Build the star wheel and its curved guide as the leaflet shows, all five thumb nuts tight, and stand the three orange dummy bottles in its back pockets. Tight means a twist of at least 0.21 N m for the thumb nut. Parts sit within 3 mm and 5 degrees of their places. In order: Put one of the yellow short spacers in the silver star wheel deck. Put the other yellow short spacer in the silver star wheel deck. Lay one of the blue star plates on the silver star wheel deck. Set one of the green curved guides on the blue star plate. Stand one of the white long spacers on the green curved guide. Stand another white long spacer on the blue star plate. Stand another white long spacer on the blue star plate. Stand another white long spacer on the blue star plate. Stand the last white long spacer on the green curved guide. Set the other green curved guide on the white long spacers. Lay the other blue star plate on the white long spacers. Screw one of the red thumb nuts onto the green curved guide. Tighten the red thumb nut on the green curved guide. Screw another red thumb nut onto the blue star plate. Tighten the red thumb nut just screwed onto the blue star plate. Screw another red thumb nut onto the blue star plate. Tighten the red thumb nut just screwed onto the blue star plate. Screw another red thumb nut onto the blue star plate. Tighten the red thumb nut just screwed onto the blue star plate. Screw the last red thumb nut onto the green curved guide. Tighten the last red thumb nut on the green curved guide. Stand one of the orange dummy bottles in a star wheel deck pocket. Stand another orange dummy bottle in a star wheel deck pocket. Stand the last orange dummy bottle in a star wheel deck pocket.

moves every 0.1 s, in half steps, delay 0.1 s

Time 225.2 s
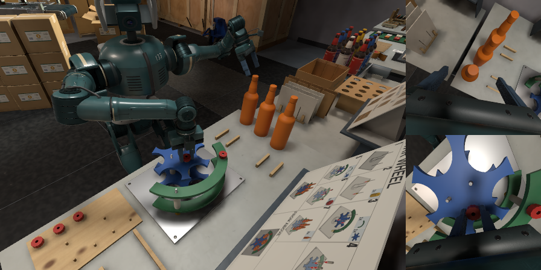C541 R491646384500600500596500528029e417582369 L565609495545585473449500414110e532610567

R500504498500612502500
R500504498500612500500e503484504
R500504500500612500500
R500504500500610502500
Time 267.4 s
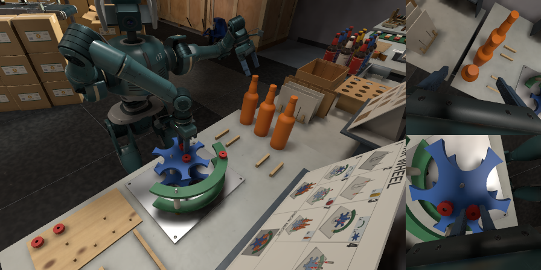C541 R487646398501600500442501582029e425550390 L565609495545585473449500414110e532610567

hold
hold
R502500500500492500500
R502500500500456500500
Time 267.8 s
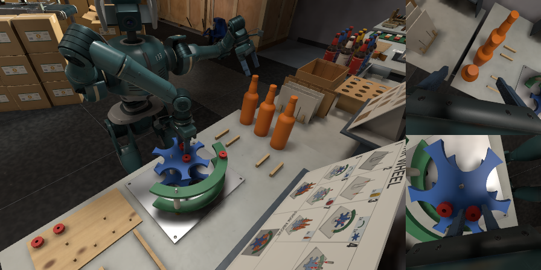C541 R487647398501600500443501582038e425550390 L565609495545585473449500414110e532610567

R500500500500418500500
R500500500500398500500
R500500500500394500500
R500500500500394500500e491524475
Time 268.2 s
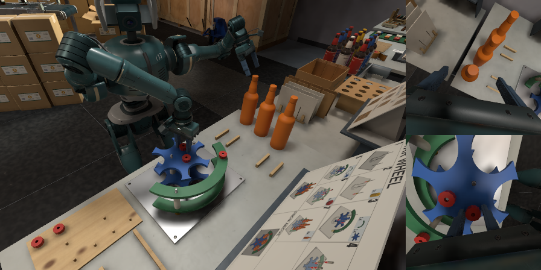C541 R487647398500600500410500543038e423554386 L565609495545585473449500414110e532610567

R500500500500394500500
R500500500500396500500
R500500498500396500500
R500500500500396500500
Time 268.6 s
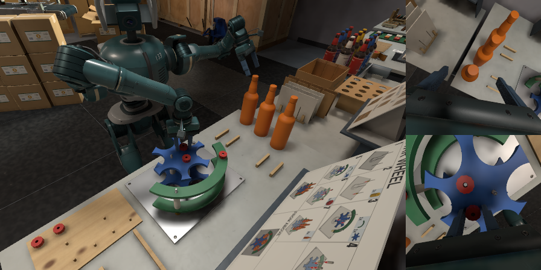C541 R487647398500600500406500467038e421560380 L565609495545585473449500414110e532610567

R500500500500394500500
R500500500500394500500e496522487
R500500500500396500500
R502500500500396500500
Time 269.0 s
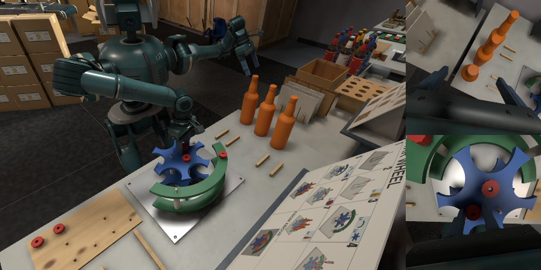C541 R487647398500600500457500410038e420566376 L565609495545585473449500414110e532610567

R500502500500394500500
R500502500500394500500e497518490
R500500500500394500500
R500500500500396500500
